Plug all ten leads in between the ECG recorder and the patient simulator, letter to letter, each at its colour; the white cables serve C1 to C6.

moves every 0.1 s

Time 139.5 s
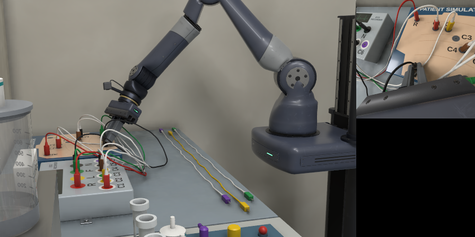C511 R447580569454578458432499573011e527468588

R502497500
hold
R502497500
hold
R502497500500499500510
R502498500500499500507
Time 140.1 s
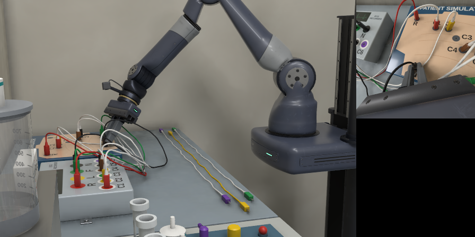C511 R447580569455579459432499573012e527468588

R502499500
hold
R501498501
R506488506
R513477512501500500500
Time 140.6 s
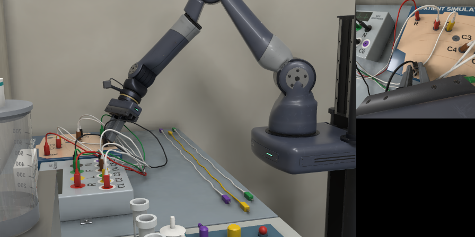C511 R448577570455579458431499573018e529466588

R519469517507497498503
R522467521513493496500
R524471527519490494500
R525478533522488493500
R525485537524487492500
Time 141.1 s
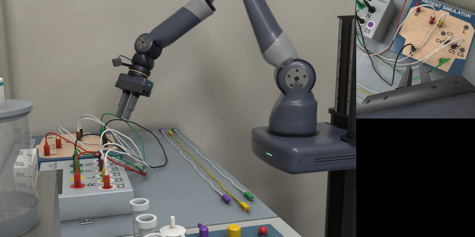C511 R460562583466591475421487560021e544455588

R525492540525488492500
R523498542524488493500
R522502542524488493500
R522506542525487492500
R522509541524487492500
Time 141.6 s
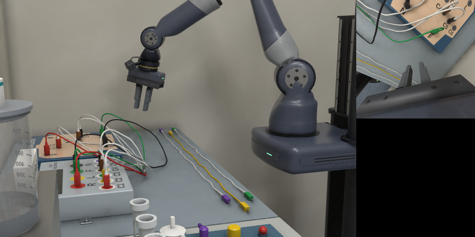C511 R472561605481597513408478532021e549452588

R521511542524488492500
R520512542525488493500
R519513541525487493500
R519514541524487492500
R518517542524488492500
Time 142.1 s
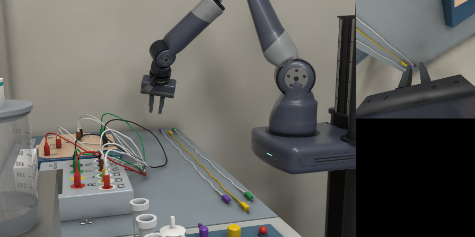C511 R483568628486585551401484500021e546454589

R515520540524488493500
R511524537523488493500
R507525532521489494500
R503524523514493496500
R500521515507496498500
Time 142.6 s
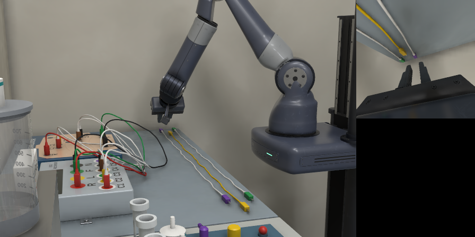C511 R488580646483563576402499478021e531465594

R499512508
hold
R501500500
hold
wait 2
R499505508
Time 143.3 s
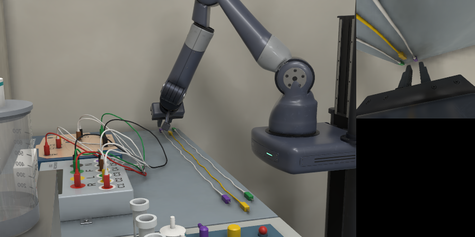C511 R488583648482562577403500477021e528468596

R497510515
R496513517
R496513515
R498511510
R499507506
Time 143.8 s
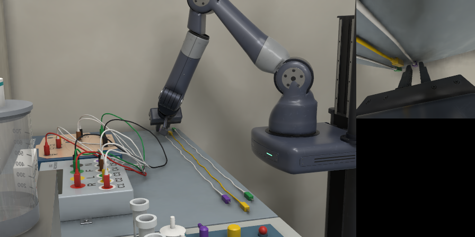C511 R486590655482562577403501477021e524474602

hold
hold
R501500500500500500479
hold
hold
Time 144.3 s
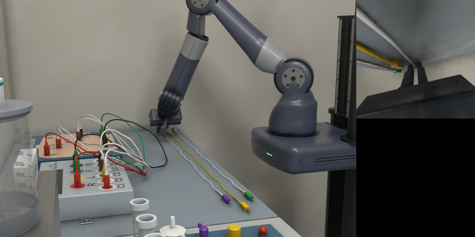C511 R485591656482562577403500477011e523475602

hold
hold
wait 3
R497489495
R492477489498501501500
R487466483492505503500
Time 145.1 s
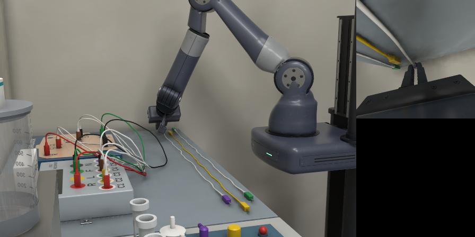C511 R484586654482562576403500477011e526471600

R484460481486508505500
R481456478481511507500
R478456476478513508500
R473459474476513508500
R469464473475513509500
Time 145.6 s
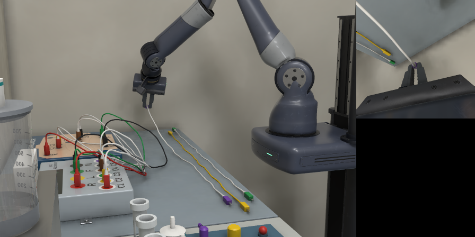C511 R472563642486583554401483501011e541458594

R466469473475514509500
R464474473476514508500
R462481473476513508500
R460485474476513509500
R459490475475514509500
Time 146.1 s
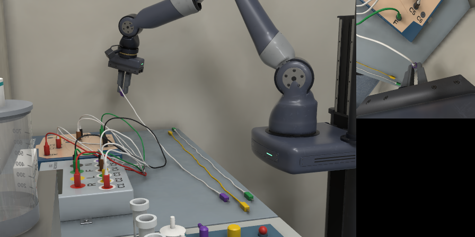C511 R451549627480597516410476535011e538460596

R459494475475514508500
R459496475476514508500
R459498476476514508500
R461505477476514508500
R464514480476514508500
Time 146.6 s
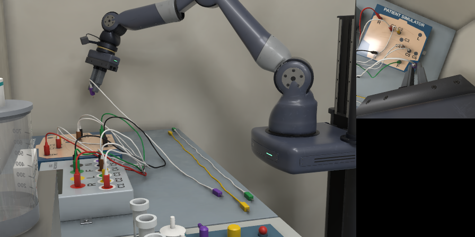C511 R429547613465591479426486565011e527470601

R473528486478513508500
R484540493481512507500
R493544498488508504500
R500542501495503501500
R502534501
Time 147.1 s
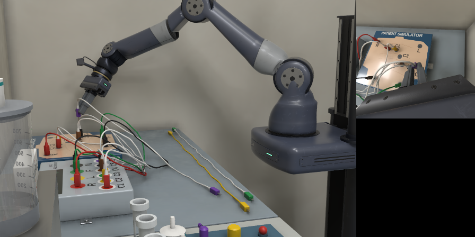C511 R420566609452579462438499578011e519481606

R503525501
R502513500
hold
hold
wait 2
R502499500
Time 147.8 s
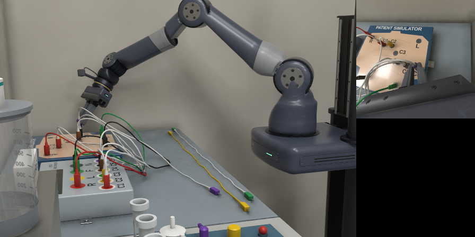C511 R420573609452579462438500578011e517484607

hold
hold
hold
R501503500
R501507500
R501509500
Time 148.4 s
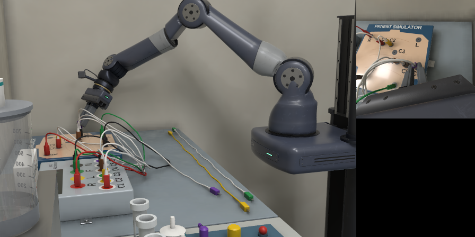C511 R420575609452579462438500578011e517485607

R501510500
R501511500
R502514500
R502514500
R502515500
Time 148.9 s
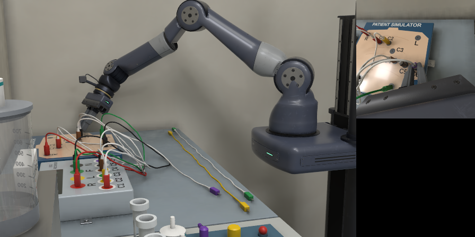C511 R420579609451578462438499578011e516487608

R502515500
R502510500
R502504500
R502498499
R502497499
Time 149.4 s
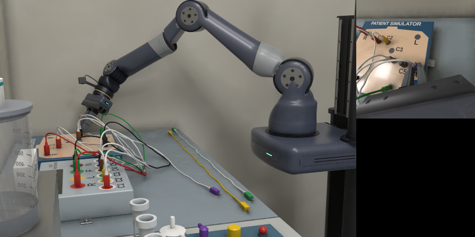C511 R420580609452579462438499579011e516487607

hold
R503496500
hold
R503497500500500500510
R502498500500500500507
R502499500
hold
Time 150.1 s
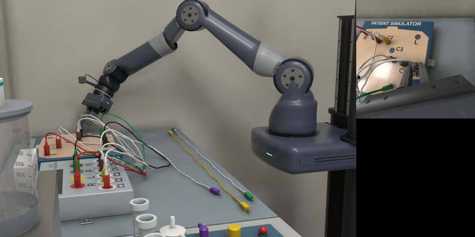C511 R420579609451579463438499579018e516487607

R502498501
R507488505
R514476509500501500500
R523465512499503497503
R530461511498506492500
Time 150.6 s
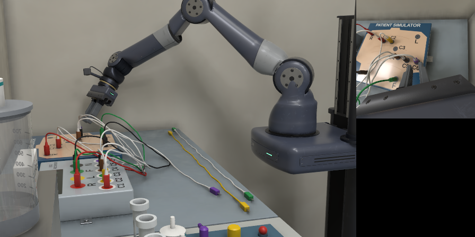C511 R426570612452580463440501580020e521479608

R538464498497511486500
R545470482496514481500
R546480466495515480500
R544490457495516479500
R542497451495517479500
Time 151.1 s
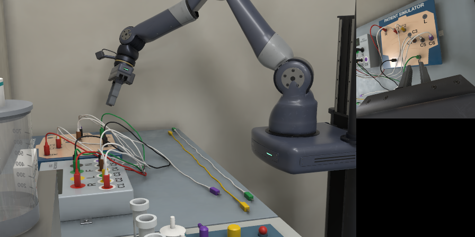C511 R448557601471590467466523591021e536462598

R541501449495517479500
R540503448495516479500
R540503447495516478500
R539503448494516479500
R539503448494516479500
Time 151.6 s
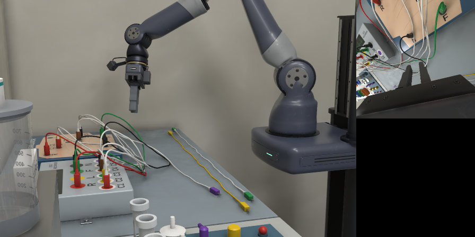C511 R470558573495593463508537593021e542456587

R539503448495517479500
R539502448495517479500
R539502448494516479500
R539504447494516479500
R539507447494517479500
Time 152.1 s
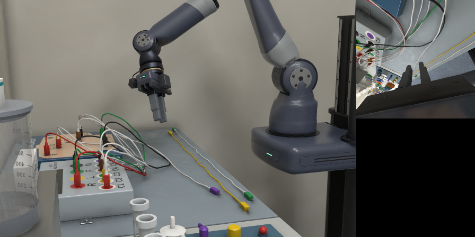C511 R491560544518586453551533580021e545454578

R537509449494517479500
R535513450494516479500
R533518450494516480500
R531524452495516480500
R527528456495516481500
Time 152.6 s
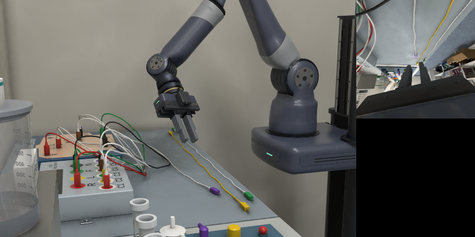C511 R510569517532571437581513556021e540459567

R521529464495513485500
R516528471496509489500
R511524478498505494500
R508520484499503497500
R504511492
